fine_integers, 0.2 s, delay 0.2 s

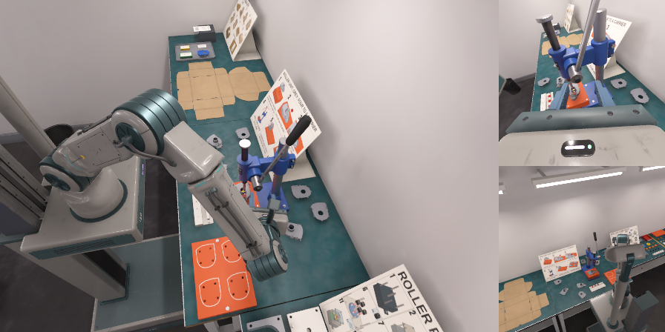R 538 -143 255, 21 90 -38, 96 -26 -8, 49. Camera 398 -526 888, 16 62 -77, 98 -22 2
53781,-14348,25536,-17317,-12530,-10859,4913

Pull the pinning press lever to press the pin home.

58701,-15034,36147,-17018,-12129,-10593,5513
